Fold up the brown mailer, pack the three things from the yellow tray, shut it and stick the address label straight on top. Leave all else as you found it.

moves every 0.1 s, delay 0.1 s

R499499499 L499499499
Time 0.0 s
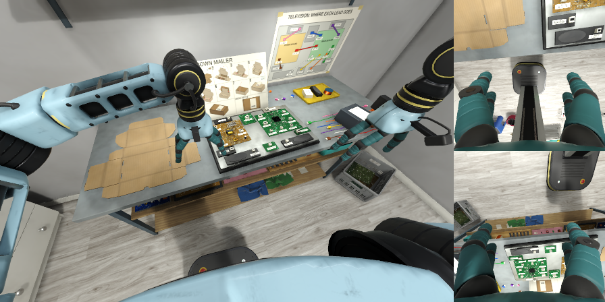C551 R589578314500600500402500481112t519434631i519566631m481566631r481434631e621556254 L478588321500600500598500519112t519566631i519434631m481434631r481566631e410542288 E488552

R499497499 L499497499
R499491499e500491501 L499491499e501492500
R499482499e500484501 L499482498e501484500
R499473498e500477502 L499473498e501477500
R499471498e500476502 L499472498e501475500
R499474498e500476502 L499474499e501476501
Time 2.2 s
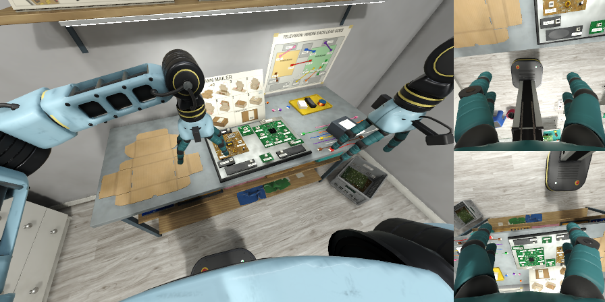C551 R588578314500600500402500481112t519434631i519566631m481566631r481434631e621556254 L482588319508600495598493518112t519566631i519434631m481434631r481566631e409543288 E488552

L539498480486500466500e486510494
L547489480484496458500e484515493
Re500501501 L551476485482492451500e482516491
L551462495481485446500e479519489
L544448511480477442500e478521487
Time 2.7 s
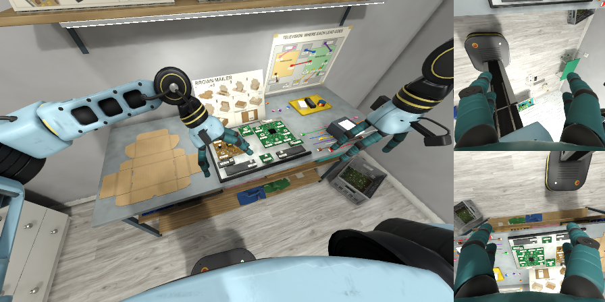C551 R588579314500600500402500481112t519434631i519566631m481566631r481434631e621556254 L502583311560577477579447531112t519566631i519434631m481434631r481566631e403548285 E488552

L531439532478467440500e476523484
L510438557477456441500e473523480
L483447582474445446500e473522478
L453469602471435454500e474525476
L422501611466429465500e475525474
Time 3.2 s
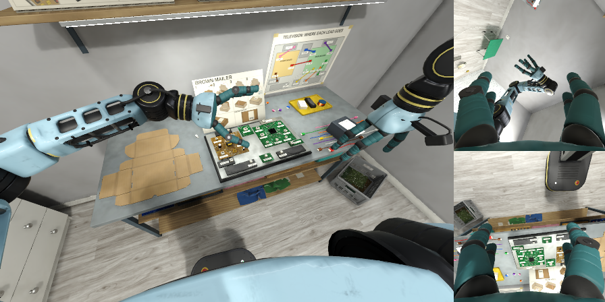C551 R589578314500600500402500481112t519434631i519566631m481566631r481434631e621556254 L507558335598509515494434575112t519566631i519434631m481434631r481566631e393555278 E488552

L395540605460426476500e476525472
L376578584453426487500e477522471
L367612552445430497500e479519471
L370630516439437505500e483515475
L385628488438445509500e492514485
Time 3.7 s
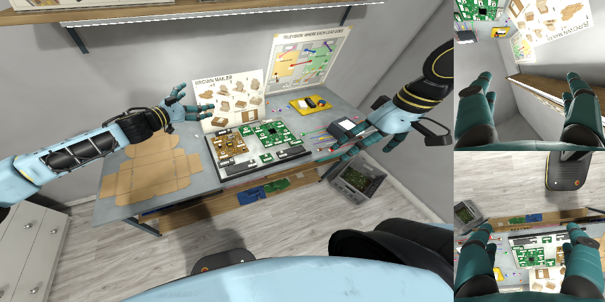C551 R589578314500600500402500481112t519434631i519566631m481566631r481434631e622556254 L461587370546530584415486551112t519566631i519434631m481434631r481566631e384564267 E488552

L410607477440453508500e505513502
L441578481445459506500e520513520
L471550487451465502500e534510536
L495531488455470500500e542508541
L510518484460476498500e544506539
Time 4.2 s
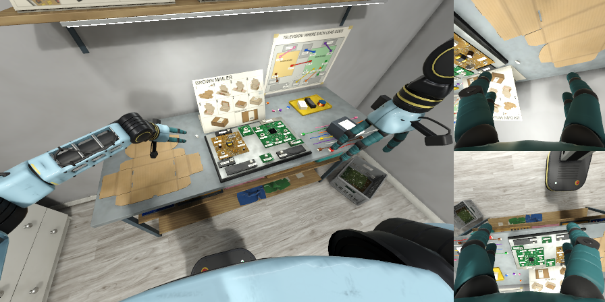C551 R589578314500600500402500481112t519434631i519566631m481566631r481434631e622556254 L436620364501585552400500502112t519566631i519434631m481434631r481566631e391568273 E488552

L518510479464481497500e541505532
L521505476469486496500e536504525
R499499498 L519502478475490496500e530503519
L515500483482494497500
L509500489489496499500
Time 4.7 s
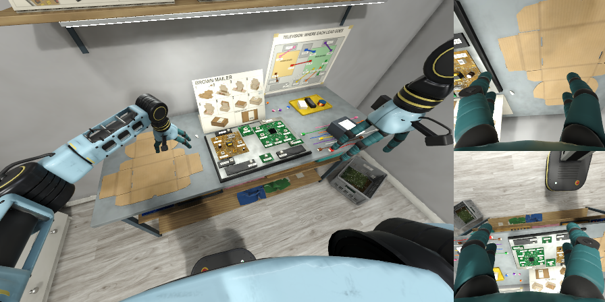C551 R589578314500600500402500481112t519434631i519566631m481566631r481434631e621556253 L442624356498599513402501482112t519566631i519434631m481434631r481566631e404570282 E488552

hold
hold
L500499498499500500500
hold
hold
hold
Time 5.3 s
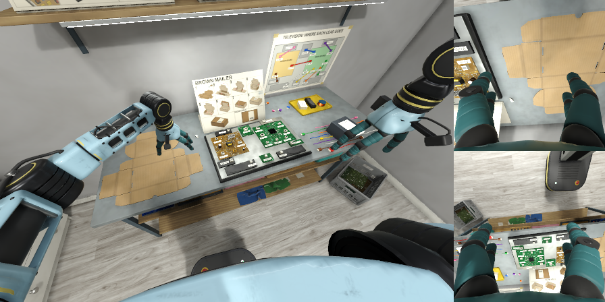C551 R589579314500600500402500481112t519434631i519566631m481566631r481434631e621556253 L444624354498600508402500480112t519566631i519434631m481434631r481566631e406570283 E488552

R500500499
R500501500500502501500
R502504501500503502500e500506499
R504508503500506504500e499510500
R505513506500507506500e499514498
R506517508500509508500e498518498
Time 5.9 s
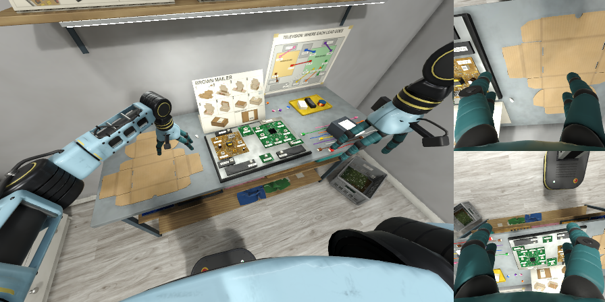C551 R590581316496600500401496486112t519434631i519566631m481566631r481434631e621559253 L444624354498600508402500480112t519566631i519434631m481434631r481566631e406570283 E488552

R505522510499511510500e497520499
R503528513499512511500e495525502
R500533516498513513500e493529505
R495538519498512514500e491532508
R487543522497511515500e488534512
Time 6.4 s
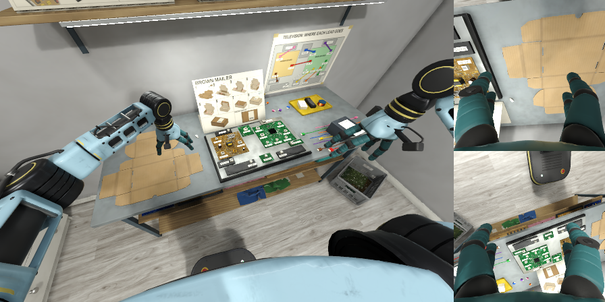C551 R591592322480598499402480502112t519434631i519566631m481566631r481434631e619569254 L444624354498600508402500480112t519566631i519434631m481434631r481566631e406570283 E488552

R478546525496509515500e485536517
R467548528496507514500e481537524
R456548531496505513500e477536530 L499500498
R445546534496502511500e473533536
R435543535497499509500e470529542
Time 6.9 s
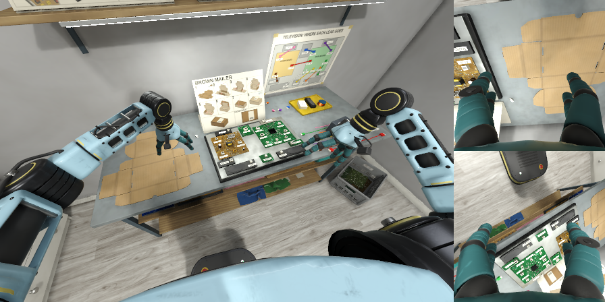C552 R578612333461592495409462514112t519434631i519566631m481566631r481434631e612583264 L443624354498600508402499480112t519566631i519434631m481434631r481566631e406570283 E488552

R427537535498495506500e467522547
R423531534499493502500e465515550
R422524533501491499500e463506552
R424518531503490495500e463498551
R430512529506489492500e464490550
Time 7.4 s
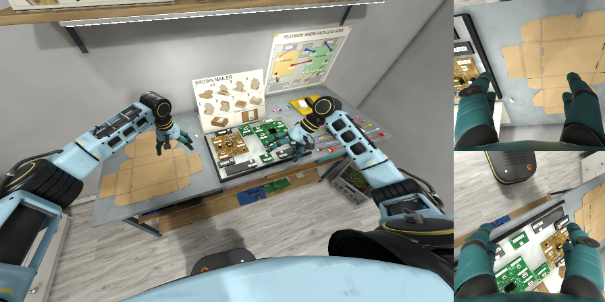C552 R549625348459590488409459506112t519434631i519566631m481566631r481434631e598588284 L444624354498600508402500480112t519566631i519434631m481434631r481566631e406570283 E488552

R438507527508489489500e465483547
R447503526510490486500e467478543
R457499526511491485500e469474539
R468496526512492484500e472472534
R477494525512493485500e476471528
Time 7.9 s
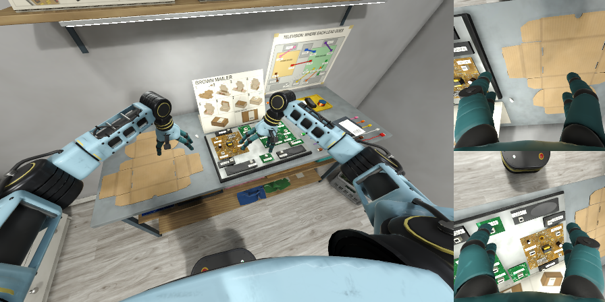C552 R528627359478597493403478489112t519434631i519566631m481566631r481434631e586580301 L444624354498600508402500480112t519566631i519434631m481434631r481566631e406570283 E488552

R485492524512495486500e479473523
R490491521511496487500e482475518
R495491518510497489500e485478515
R497492514508498492500
R499494509505499494500
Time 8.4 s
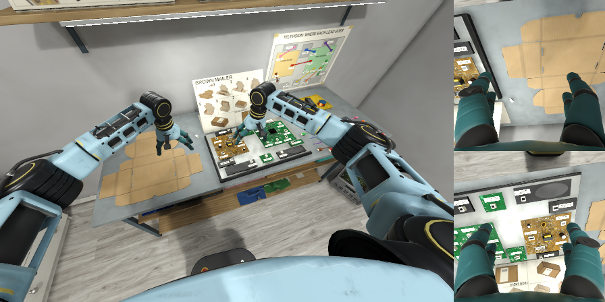C552 R525624368496600506402497481112t519434631i519566631m481566631r481434631e579571308 L444624354498600508402500480112t519566631i519434631m481434631r481566631e406570283 E488552

hold
hold
hold
R500499499
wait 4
R500498498
hold
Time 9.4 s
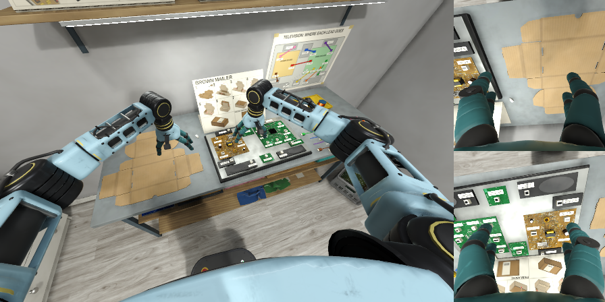C552 R525624370499600508402500481112t519434631i519566631m481566631r481434631e578570309 L444624354498600508402500480112t519566631i519434631m481434631r481566631e406570283 E488552

hold
R500499498
hold
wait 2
B501506501
B503517504
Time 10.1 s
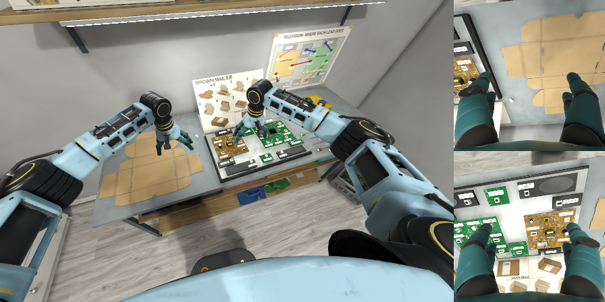C552 R525623370498600508402500481112t519434631i519566631m481566631r481434631e577569309 L444624354498600508402500480112t519566631i519434631m481434631r481566631e405570283 E488552

B504529507
B506540509
B507550511
B508557513
B509561514
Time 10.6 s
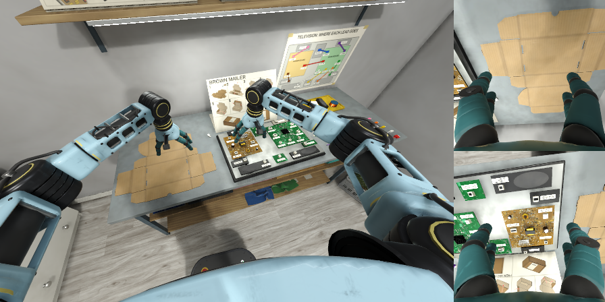C552 R524623370499600508402500481112t519434631i519566631m481566631r481434631e573569309 L443624354498600508402500480112t519566631i519434631m481434631r481566631e401570282 E488552

B509562514
B508561514
B508557513
B508551511
B506542509
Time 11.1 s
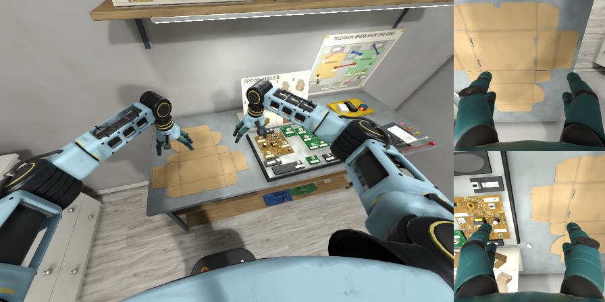C552 R525623370499600508402500481112t519434631i519566631m481566631r481434631e576569309 L444624354498600508402500480112t519566631i519434631m481434631r481566631e404570282 E488552

B504532507
B503520505
hold
hold
B500500500
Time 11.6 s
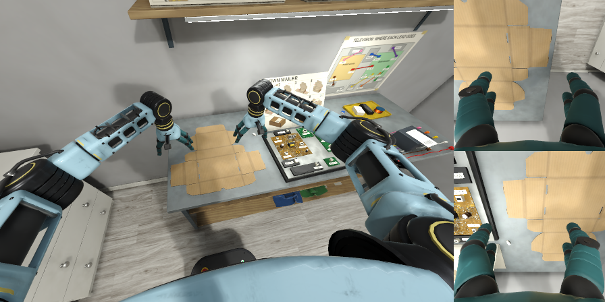C552 R526623370499600508402501481112t519434631i519566631m481566631r481434631e580569309 L445624354498600508402500480112t519566631i519434631m481434631r481566631e408570283 E488552

E509503
E528509
E546516
E549517
hold
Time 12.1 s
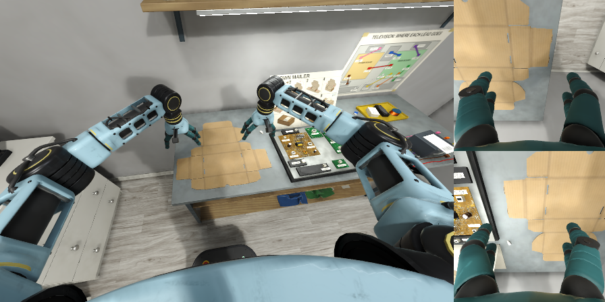C554 R541623366500600508400500493112t519434631i519566631m481566631r481434631e587569299 L459623360499600508400500493112t519566631i519434631m481434631r481566631e413569294 E495554

hold
hold
hold
hold
hold
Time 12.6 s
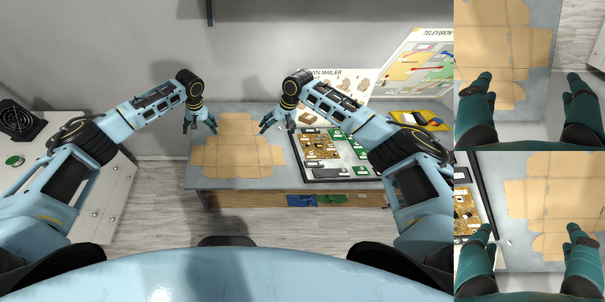C556 R552622362500600508400500501112t519434631i519566631m481566631r481434631e592568292 L470622363500600509400500501112t519566631i519434631m481434631r481566631e418569301 E500556

hold
R496519509508500503500 L505519509508499497500
R492539520516501505500 L511539519516499495500
R488555528523501507500 L516555527523499493500
R487561531526502508500 L518560530526499492500
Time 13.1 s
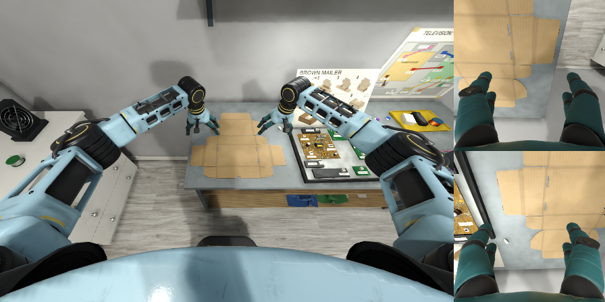C556 R551632368497598521400496502112t519434631i519566631m481566631r481434631e592573290 L473632369504598521400504500112t519566631i519434631m481434631r481566631e419573300 E500556

R488560529527501509500 L517559528527498492500
R489557525526501509500 L515556525526498492500
R491550518520501507500 L512550518520499494500
R494543512 L509543511
R496531506 L505532505
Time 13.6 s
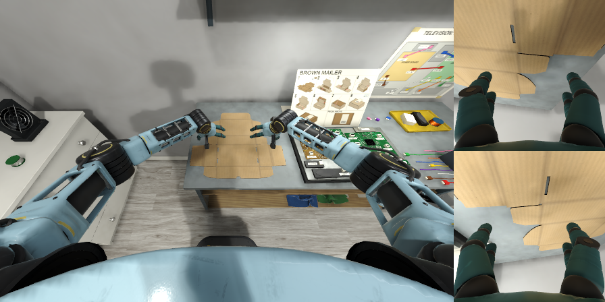C556 R546654378488587548401486501112t519434631i519566631m481566631r481434631e587584287 L479654379511587548401513500112t519566631i519434631m481434631r481566631e425585296 E500556

R498521501503500500500 L502521501
R499511498 L501511498
R499505498
hold
hold
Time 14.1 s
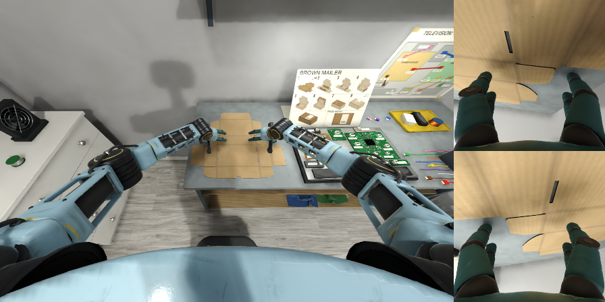C556 R546659379488586550401486501112t518434631i519566631m481566631r481434631e585587287 L480659380512586550401513501112t518566631i519434631m481434631r481566631e427587296 E500556

R500501499
hold
R500500496 L499500497
R500499491t501501500 L499499492
R498499483 L497498484
R494499476 L494498476e477501494
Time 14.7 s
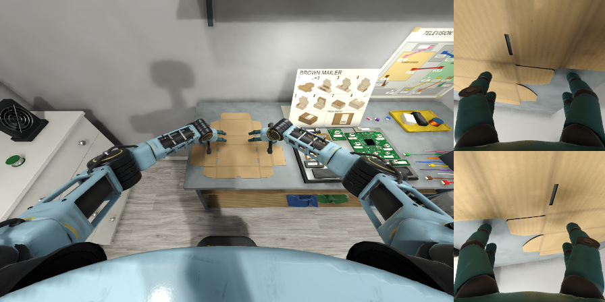C556 R546659377489586550401487501112t518434631i519566631m481566631r481434631e587587285 L479659377512586550401513501112t518566631i519434631m481434631r481566631e425587294 E500556

R491499471e515500489 L491498471
R489499468t501500501 L489499468
R488499467 L488500468
R487500467 L487501468
R487500467 L487500468
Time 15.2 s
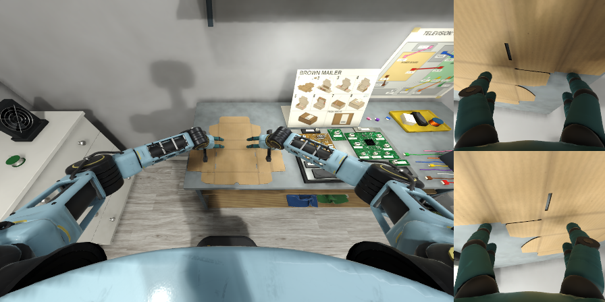C556 R542659365489586550401486501112t519434631i519566631m481566631r481434631e593587280 L475659366512586550401513501112t518566631i519434631m481434631r481566631e413588290 E500556

R487500468 L487500468
R487500468t500501500 L488500468
R488500468 L488500468t501500500
R488500467 L488500468
R488500467 L488500468
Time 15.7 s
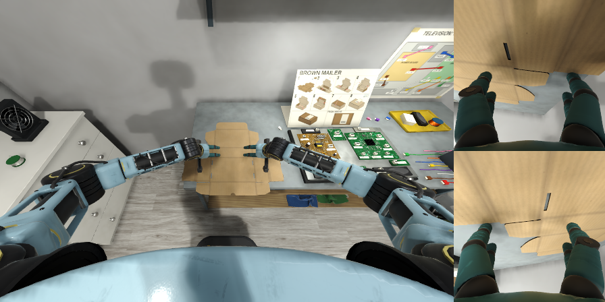C556 R537659353488586550401486501112t519434631i519566631m481566631r481434631e597589275 L470659353512586550401513501112t519566631i519434631m481434631r481566631e403588284 E500556

R489500471 L489500472
R491500477 L491501477
R493500483t500501499 L493501483
R495500486 L495500486
R496500487 L495500487
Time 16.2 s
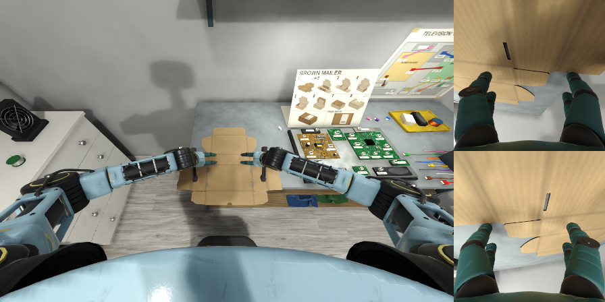C556 R533659344488586550401486501112t518435631i519566631m481566631r481434631e598590272 L467659345512586550401513501112t519566631i519434631m481434631r481566631e398588279 E500556

R496499487 L496500487
R496499489t500499501 L496500489
hold
R500490500495499502500 L501493495
R505474507485497505500 L505481495
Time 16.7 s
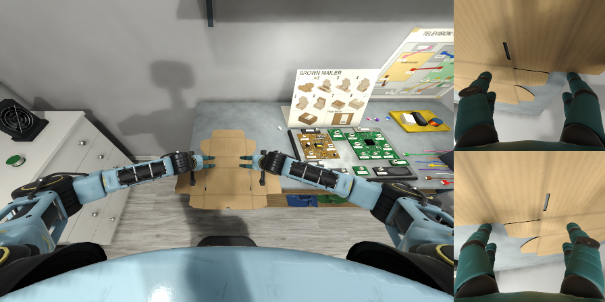C556 R532659341488586549401486501112t518434631i519566631m481566631r481434631e599591271 L465659341512586550401513501112t519566631i519434631m481434631r481566631e396588278 E500556

R511460514476496512500 L511472489499500501500
R517455519470498520500 L520472478498501504500t499500500
R521456522468501528500 L529479466496501506500e514503512
R524461525467503532500 L535487455495501508500e522509514
R524468526467504534500 L538493451495500508500
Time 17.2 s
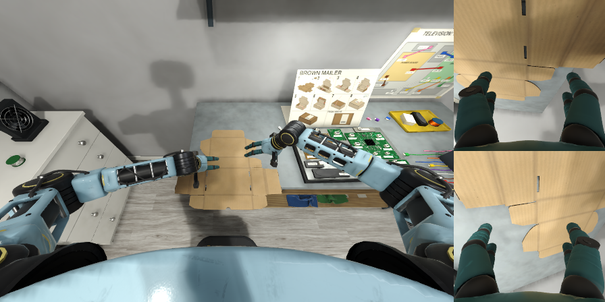C556 R539644347464592514408462510112t518434631i519566631m481566631r481434631e602581277 L473650332508588547400508501112t518566631i519434631m481434631r481566631e398588280 E500556

R522474526468505534500 L537497450495500508500
R516481523478506533500 L535500453496500507500
R511489519496508531500 L532503456499500505500
R507497515512511528500 L529507458501500502500
R504505513521514525500 L526509461503500501500
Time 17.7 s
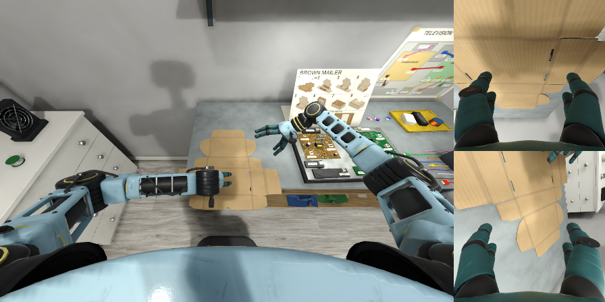C556 R544637355427568500434430528112t518434631i519566631m481566631r481434631e596584280 L487650313500590544400500501112t518566631i519434631m481434631r481566631e410595282 E500556

R501511513524516524500 L524511464503500500500
R497516513526517523500 L521513468504500500500
R495519514526518523500 L519515471504500500500
R494521513526518523500 L518515471504500500500
R495519510521515519500 L516512475
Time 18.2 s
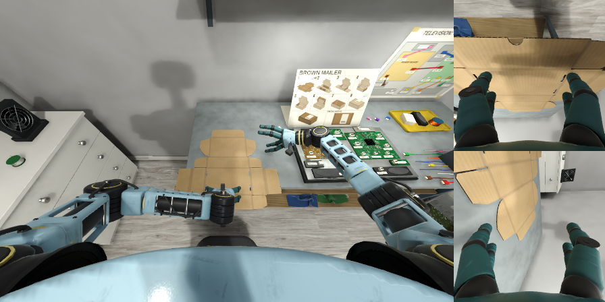C556 R543642363413534536467406509112t518434631i519566631m481566631r481434631e592597271 L495655300500587549400499501112t518566631i519434631m481434631r481566631e419602279 E500556

R497513505514510512500
L504503492501500499500
hold
R498500499
R498499499500501500500
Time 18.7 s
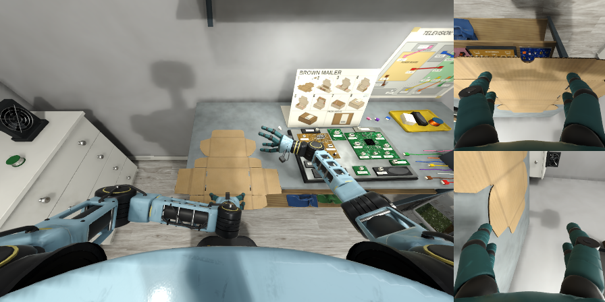C556 R542645364414520546477403500112t518434631i519566631m481566631r481434631e587602269 L498657296500587550400500501112t518566631i519434631m481434631r481566631e422604278 E500556

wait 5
L499500499
hold
hold
R502503499 L502506499500501500500
R504507498 L505512499
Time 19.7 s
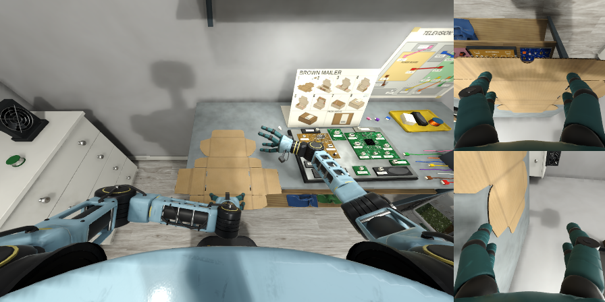C556 R542645364414520547477403500112t518434631i519566631m481566631r481434631e587602269 L498658296500587550400500501112t518566631i519434631m481434631r481566631e422604278 E500556

L505517500
L503518500e505501500
L501518501
R496500499 L499518501
R481500500 L499513501
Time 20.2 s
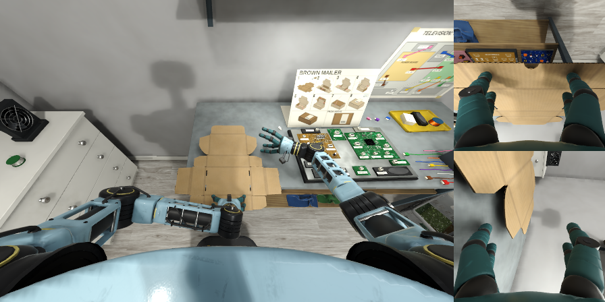C556 R543647364414520547477403500112t518434631i519566631m481566631r481434631e586602269 L499665297500587550400499502112t518566631i519434631m481434631r481566631e424605277 E500556

R463499500e493505499
R448499499e489507499
R445499498e487507499 L499499499
R459499498 L499490500502500500500
L499481501504500500500
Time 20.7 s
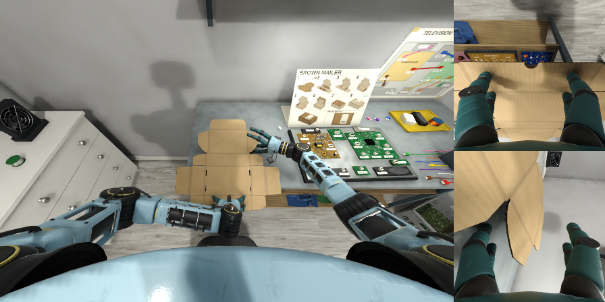C556 R526647365414520547477403500112t518434631i519566631m481566631r481434631e582604269 L499666297501586550400500502112t518566631i519434631m481434631r481566631e424605277 E500556

L499475504506500500500
R497499499 L500474509507500500500
L500476518513500500500
L500481527520500500500
L500487535525500500500
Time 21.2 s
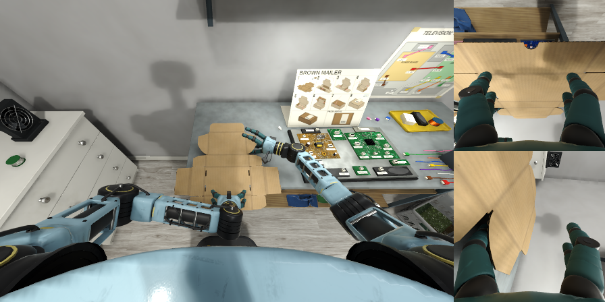C556 R524647365414520547477403500112t518434631i519566631m481566631r481434631e581605269 L499656303501579562400500502112t518566631i519434631m481434631r481566631e424603279 E500556

L500494539527500500500e507495509
L499502541524500500500e508495508
L499509538519500500500
L499512527
L499513515
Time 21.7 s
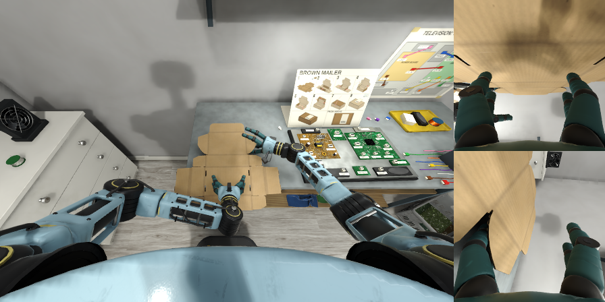C556 R524647365414520547477403500112t518434631i519566631m481566631r481434631e581605269 L499657318501557582400499501112t518566631i519434631m481434631r481566631e427602282 E500556

L500513505
R498499498501500499500 L500512500
R493497495506498497500 L499509499
R487495492511495495500t500501500 L499508499t501500500
R482493489515493493500
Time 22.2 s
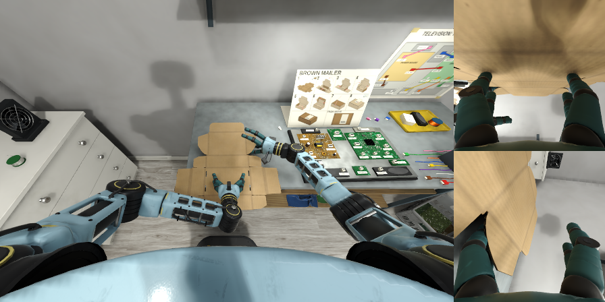C556 R523647364414520546474403495112t518432630i519566631m481566631r481434631e581605269 L500660320501556583400501501112t517567631i519434631m481434631r481566631e427603282 E500556

R480491487516491492500
R482488484518490491500t500504501
R487485481520488489500 Lt502498501
R491482479521487489500t501506502
R493481476522486488500t501506503 Li500498499
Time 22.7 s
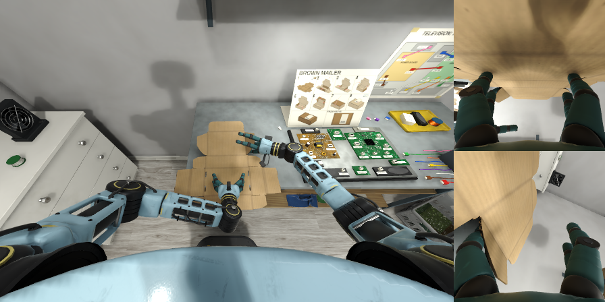C556 R518642358411522539464413466112t518431629i519566631m481566631r481434631e584605266 L500660320501556583400501501112t518567631i519435631m481434631r481566631e427603282 E500556

R496483471525484487500t501506503e520495489 Lt503497501
R497484466527481487500t501506503e522493488
R499485462529478486500t501506503
R500486460530477486500 Li500498500
R502490457530478486500r500502501 Lt503497501
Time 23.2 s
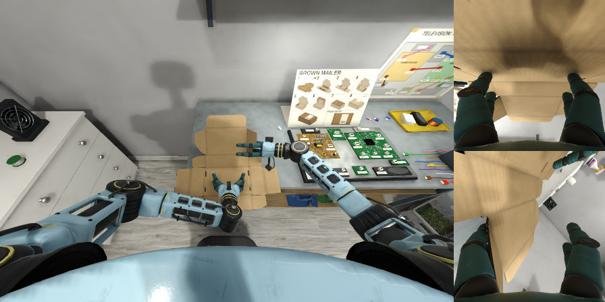C555 R517636345408528526462441429112t519434631i519566631m481566631r481433631e592603260 L500659320501556583400501501112t518567631i519435631m481434631r481566631e427603282 E500556

R503494454529480486500 Li500497500
R504496452529481487500r500502501
R504498452527482487500r500502501 Lt503497501
R504501455523483488500t499503501e523485480 Li500498499
R504504458517485488500
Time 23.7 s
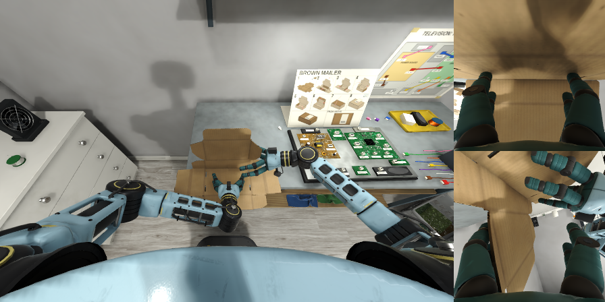C555 R519635326409539516475480405112t519435632i519566631m481566631r481435632e602599250 L500660320501556583400500501112t519566631i519434632m481434631r481566631e427603282 E500556

R504507461514487488500t499503500 Li500498498
R504508463512488488500t499502500 Lt503497502
R503510465510490488500r500499499
R503512467508492489500
R502513471506494491500t500502500
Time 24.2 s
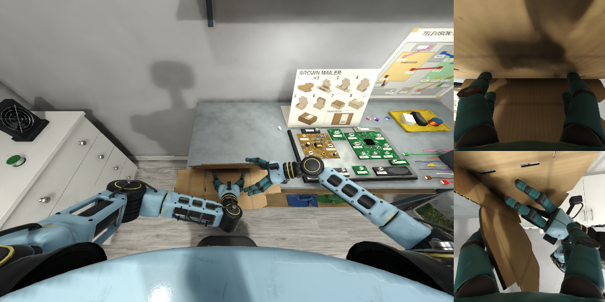C555 R520639311415552509489499401112t518435631i519566631m481566631r481435631e609592245 L500660321501556583400500501112t519566632i519434631m481434631r481566631e428603282 E500556

R501513475505496493500 Lt502497501
R500510483503497495500t500502501 L499505499500501500500
Rt500502501 Li500498500
hold
Rt501502501 Lt502497500
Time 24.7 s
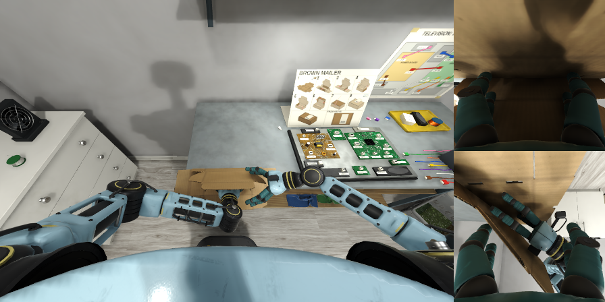C555 R521643305418557509493505400112t518434631i519566631m481566631r481434631e611590243 L500660321501555583400500501112t519566632i519434631m481434631r481566631e428603282 E500556

hold
hold
R499491515496503505500t500502501i500488500m500488500r500513500 Lt500487500i500512500m500512500r500488500
R497482533492506511500t500501500
R495478551486511517500i500489500m500489500r500512500 Lt500486501m500511500r500489500
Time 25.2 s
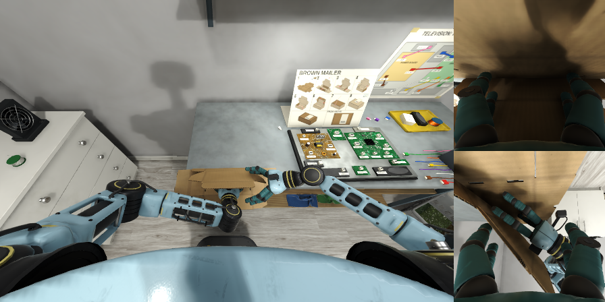C555 R521641309416554509490501401107t519434631i519557632m481558632r481443631e609591244 L500660321501555583400500502108t518560630i519436630m481442632r481558632e428603282 E500556

R492480561482516520500i500490499m500490499r500511499 Lt500486501i500515501m500510499r500490499
R491486560478518519500i500489500m500489500r500512500 L498505499t501485501i500516502m500511500r500489500
R492492555475519517500i500489500m500489500r500512500 Lt501486501i500517502m500511500r500489500
R497495547473519515500i500489500m500489500r500505500e479511524 L498504498t501487501i500517502m500510500r500490500
R503497540473518513500i500496500m500496500r500505500 L498502497t501494501i500517502m500504500r500496500
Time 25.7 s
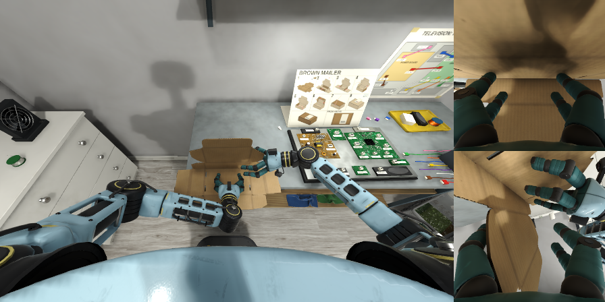C555 R518635332408535516472467410092t519435631i519542631m481542631r481458631e599600254 L500660320501555583400500502088t517547631i519443629m481457631r481543631e428603282 E500556

R515495531481513509500i500496500m500496500 L498498495t501494501i500517502m500504500r500496500
R526493522t500514504i500483498m500483498r500519498 L498494493t501495500i500515501
R536490512t500529504i500464491m500464491r500537491 L499489490i500507501
R541488504499502500500t500541500i500452480m500452480r500548480 L500486487t500497500i500505500
R540488499t500498497i500513502m500513502r500486502 L500486483t500494500i500510500m500510499r500490499
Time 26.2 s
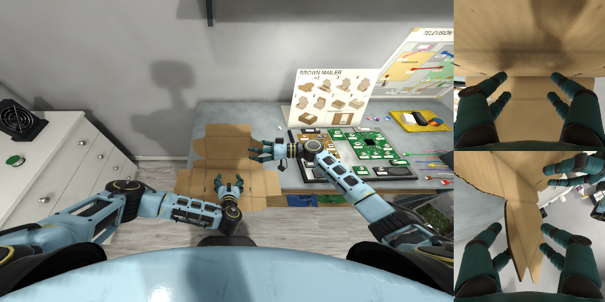C556 R529632340407530521466450420030t519463635i519509625m481509625r481492624e599599256 L500657317502556583400500502066t518540631i519458631m481461631r481539631e427603281 E500556

R535488495499501498500t500496497 L500488480t500483498i500527496m500527495r500474495
R528489492492507491500t500507498i500521508m500518507r500482507e527475489 L500491476t500501500i500501500m500498500r500502500
R520488489485514483500t500505498i500516501m500514501r500486501 L500493473t500506500i500493500
R511489484479519476500 L501496469e506506494
R504488481477522473500 L502499465e508507492
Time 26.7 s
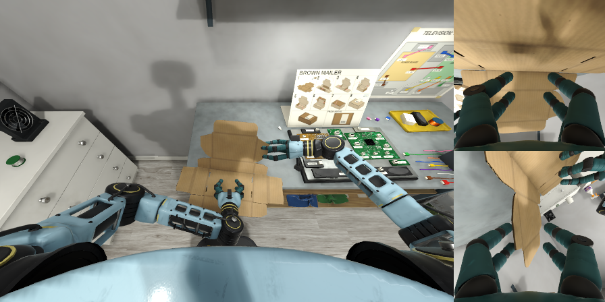C556 R540628337416547527448447433055t519464631i519535631m481535631r481465631e611587251 L500653308501556583400499502059t518538631i519464631m481464631r481536631e427604279 E500556

R497489479476523473500 L502501462e509509490
R493489479476523473500i500501500 L502502461
R490491480476524473500 L502503461
R489494482476524472500 L502504463
R485499485476525471500 L502506466
